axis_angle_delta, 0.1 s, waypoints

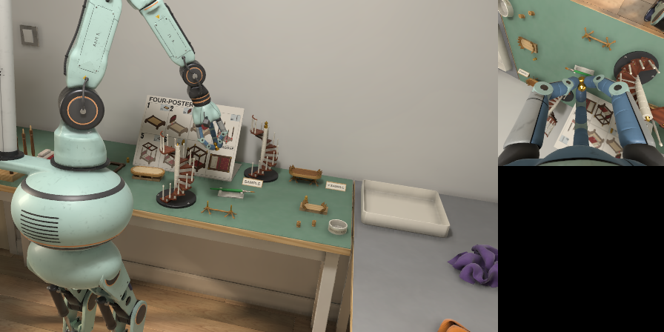R 236 -329 247, 18 -30 -94, 18 95 -26, 9, tips 0 -12 146, 12 7 146, -9 6 146. Base. Camera -1159 -765 795, 90 20 -39, 26 -96 8

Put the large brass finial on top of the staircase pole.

position: 0.6 6.7 2.9; rotation: 0.24 0.44 0.87 18.3; gripper: 0.0; thumb: 0.0 1.3 -0.6; index: -1.6 -1.1 -1.0; middle: 1.6 -0.8 -1.0
base: 0.0 0.0 0.0
